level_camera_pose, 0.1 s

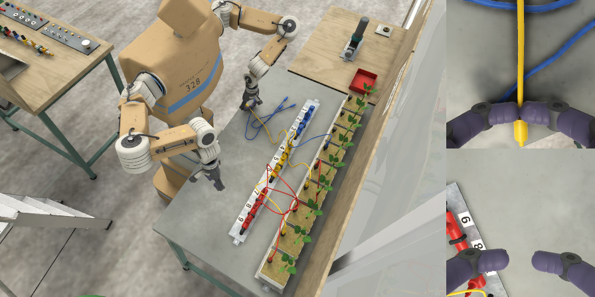R -38 1044 486, 6 100 -4, -62 7 78, 18, tips 0 -18 130, 0 17 130. L 136 1229 996, 0 100 0, -83 0 -56, 0, tips 0 7 129, 0 -8 130. Base. Camera 2083, 0 85 52, 100 0 0
R491761371506600496438507578018t500500500i500500500 L534807499500600500417500444000t500500500i500500500 B500500500

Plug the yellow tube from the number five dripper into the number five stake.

L536800498502600496427498432000t500488492i500521486
